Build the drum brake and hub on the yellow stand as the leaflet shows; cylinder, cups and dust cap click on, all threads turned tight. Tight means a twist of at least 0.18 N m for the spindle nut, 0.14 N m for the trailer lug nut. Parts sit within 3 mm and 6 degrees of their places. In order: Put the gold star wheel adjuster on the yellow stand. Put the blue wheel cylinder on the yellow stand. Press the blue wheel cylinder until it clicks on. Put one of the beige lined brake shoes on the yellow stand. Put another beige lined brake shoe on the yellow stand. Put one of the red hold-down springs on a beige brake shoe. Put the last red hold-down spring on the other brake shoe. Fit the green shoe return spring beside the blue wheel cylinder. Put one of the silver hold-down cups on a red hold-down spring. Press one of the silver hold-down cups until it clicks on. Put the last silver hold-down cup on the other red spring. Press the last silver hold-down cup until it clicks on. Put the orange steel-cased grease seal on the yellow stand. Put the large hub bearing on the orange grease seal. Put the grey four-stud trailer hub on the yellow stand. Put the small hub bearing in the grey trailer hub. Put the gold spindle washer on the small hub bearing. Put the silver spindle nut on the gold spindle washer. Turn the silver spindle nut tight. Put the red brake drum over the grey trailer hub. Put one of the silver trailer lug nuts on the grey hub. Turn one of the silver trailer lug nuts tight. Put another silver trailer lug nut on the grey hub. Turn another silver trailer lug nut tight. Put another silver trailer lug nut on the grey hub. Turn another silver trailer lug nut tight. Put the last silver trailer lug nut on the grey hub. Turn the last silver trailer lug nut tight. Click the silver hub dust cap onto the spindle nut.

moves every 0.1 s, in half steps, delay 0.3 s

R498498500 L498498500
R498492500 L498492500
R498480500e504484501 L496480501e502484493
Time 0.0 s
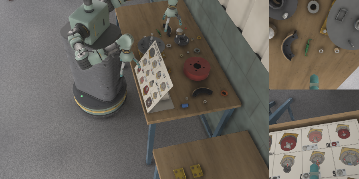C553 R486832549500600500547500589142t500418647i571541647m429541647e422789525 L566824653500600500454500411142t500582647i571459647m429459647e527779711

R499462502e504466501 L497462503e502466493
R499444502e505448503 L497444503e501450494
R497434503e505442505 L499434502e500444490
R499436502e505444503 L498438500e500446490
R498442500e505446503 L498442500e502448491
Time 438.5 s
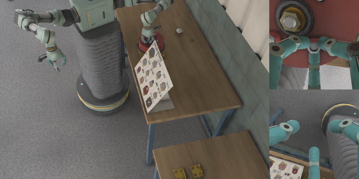C553 R381799521501600500484500599050t500467647i528516647m472517646e331746571 L525844627508599512567503426013t500515645i512492647m488493646e559783679

L500496503511646517500
L499496501511646517500
L500496503511646517500
L500496503513646518500
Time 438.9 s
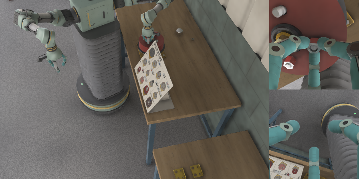C553 R381799521501600500484500599050t500467647i528516647m472517646e331746571 L525844627508599511487512402013t500514645i512492647m487493646e558779679

L500496503511646517500e491470494
L499496501513646515500
L499496501511646517500t500487494m524511484
L500496503511646517500
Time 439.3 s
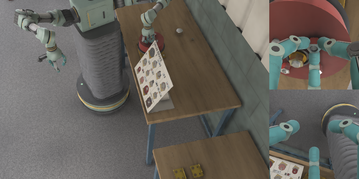C553 R381799521501600500484500599050t500467647i528516647m472517646e331746571 L525844627507599511410512457013t500514644i512492646m487493646e557774680

L500496503511646517500
L499496501511646517500
L499498501513638515500
L500498503509598511500
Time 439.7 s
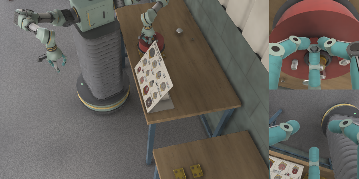C553 R381799521501600500484500599050t500467647i528516647m472517646e331746571 L525844627507599511409502541013t500515645i512492646m487493646e556770679

L500496503506552506500
L500496503501518501500t500485492i480514486m525509484
hold
hold
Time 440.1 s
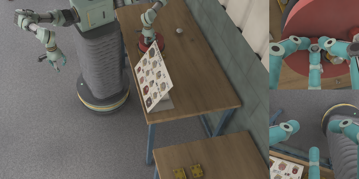C553 R381799521501600500484500599050t500467647i528516647m472517646e331746571 L525844627507599512450494586013t500515646i511492645m487494646e555768679

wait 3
L499496504
hold
hold
L500496503500498500500t500489495i485511491m519508489
L500492503500492500500t500496498i495504497m507503497
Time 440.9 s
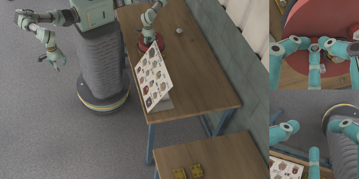C553 R381799521501600500484500599050t500467647i528516647m472517646e331746571 L525844627508599511453493588013t500515646i512492645m487493646e555768679

L499482504500478497500t500501500i501500500m499500500
L499472504497458494500t500502500i501499500m498499500
L499474501494424489500t500503500i501499500m498499500
L500486503491392486500t500502500i500499499
L501496501490372485500i502499500m497498500
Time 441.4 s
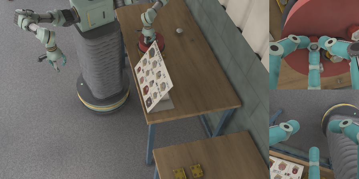C553 R381799521501600500484500599050t500467647i528516647m472517646e331746571 L525842627507599512446494584017t500516646i514491646m486492647e555768679

L501498501490364485500t500501500i502499500
L499498501489362483500i503499501e504514496
L499498501489362483500t500501501
L499498504489360483500
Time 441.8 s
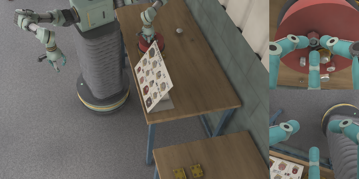C553 R381799521501600500484500599050t500467647i528516647m472517646e331746571 L525840627508599512407503537021t500519646i515490646m484491647e556768680

L500498503489360483500
L500498503489360483500
L500498503489360483500
L499498501489360483500
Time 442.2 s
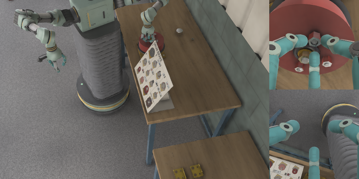C553 R381799521501600500484500599050t500467647i528516647m472517646e331746571 L525840627508599512416513447024t500520647i517490647m482490647e557772680

L499498501489362483500e503516494
L499498501489362483500
L500498503489362483500
L500498503489360483500
